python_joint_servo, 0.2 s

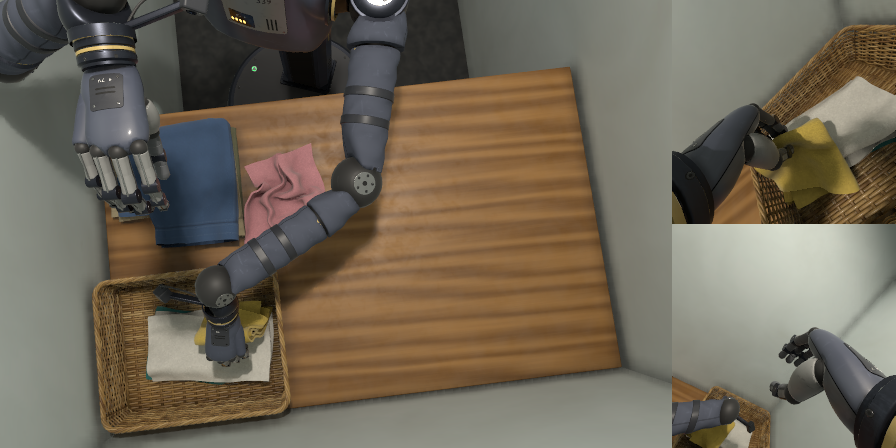R joints 114 13 -50 93 52 -92 50, 511 38 603, 57 23 -79, 73 30 61, 40, tips 15 19 124, 21 74 126, 4 74 126, -12 75 122, -27 76 109. L joints 79 10 -70 55 38 -73 55, 751 76 131, 6 1 -100, -98 -17 -6, 7, tips 17 -40 123, 21 -62 125, 4 -63 125, -12 -58 122, -28 -59 109. Torso joints 643. Base. Camera 559 264 1169, -9 -2 -100, -24 97 0
right.servo_j([1.992, 0.221, -0.870, 1.628, 0.912, -1.609, 0.868])
right.gripper.move(0.040)
right.move_thumb(0.015, 0.019, 0.124)
right.move_index(0.021, 0.074, 0.126)
right.move_middle(0.004, 0.074, 0.126)
right.move_ring(-0.012, 0.075, 0.122)
right.move_little(-0.027, 0.076, 0.109)
left.servo_j([1.371, 0.175, -1.228, 0.968, 0.669, -1.270, 0.953])
left.gripper.move(0.007)
left.move_thumb(0.017, -0.040, 0.123)
left.move_index(0.021, -0.062, 0.125)
left.move_middle(0.004, -0.063, 0.125)
left.move_ring(-0.012, -0.058, 0.122)
left.move_little(-0.028, -0.059, 0.109)
torso.move(0.643)
base.move(0.000, 0.000, 0.000)

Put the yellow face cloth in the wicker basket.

right.move_thumb(0.015, 0.019, 0.125)
right.move_middle(0.004, 0.075, 0.126)
left.servo_j([1.370, 0.143, -1.233, 0.881, 0.641, -1.199, 0.934])
left.gripper.move(0.000)
left.move_thumb(0.017, -0.051, 0.118)
left.move_index(0.021, -0.052, 0.122)
left.move_middle(0.004, -0.060, 0.124)
